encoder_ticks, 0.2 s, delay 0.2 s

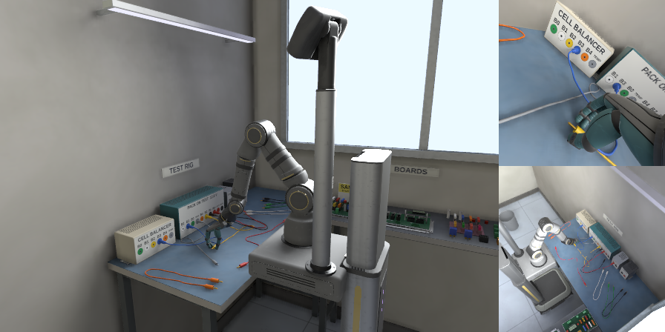R joints -7 30 -7 135 -21 -21 26, 438 27 13, -2 11 -99, 100 -2 -2, 19, tips 13 23 104, 18 55 106, 3 54 105. Torso joints 578. Base. Camera -328 995 625, 50 -84 -22, -86 -51 -2
1973,2384,1963,3579,1812,1807,2345,19,13,23,104,18,55,106,3,54,105,578,0,0,2048

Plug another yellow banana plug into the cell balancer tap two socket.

2042,2394,1976,3573,1739,1798,2364,19,13,23,104,17,55,106,3,55,106,577,0,0,2048
